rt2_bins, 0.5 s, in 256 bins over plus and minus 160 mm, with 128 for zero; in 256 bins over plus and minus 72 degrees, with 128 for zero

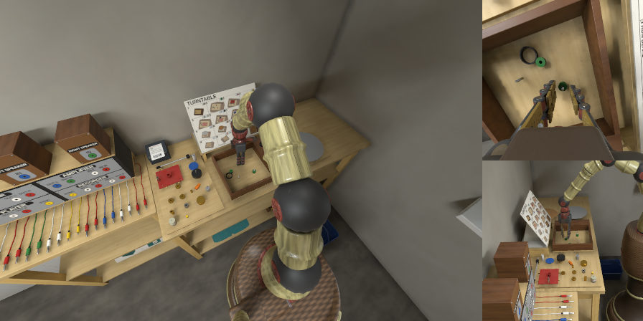R 618 -87 63, -1 0 -100, 97 -22 -1, 30. Base. Camera 46 160 899, 54 -24 -80, -41 -91 0

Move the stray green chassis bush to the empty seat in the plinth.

0 127 132 143 128 128 126 202 128 128 128
